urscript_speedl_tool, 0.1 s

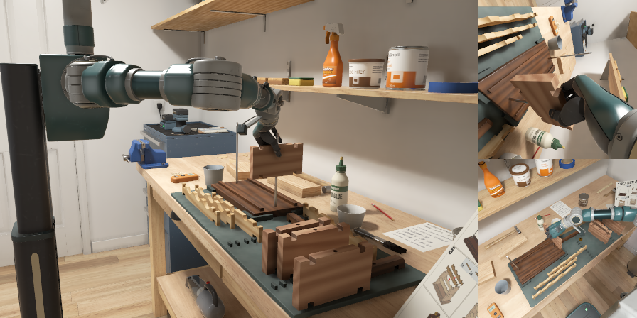R 114 234 1218, 51 82 27, -50 3 87, 16, tips 16 30 124, 22 62 125, 4 61 125, -12 60 122, -27 58 109. Base. Camera 448, 0 21 98, 100 -1 0

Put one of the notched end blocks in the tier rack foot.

speedl(in_tool([0.111, 0.008, 0.162, 0.00, 0.00, 0.00]), a=5)
rq_move(252)
set_thumb([0.000, 0.000, 0.000])
set_index([0.000, 0.000, 0.000])
set_middle([0.000, 0.000, 0.000])
set_ring([0.000, 0.000, 0.000])
set_little([0.000, 0.000, 0.000])
set_base([0.000, 0.000, 0.00])
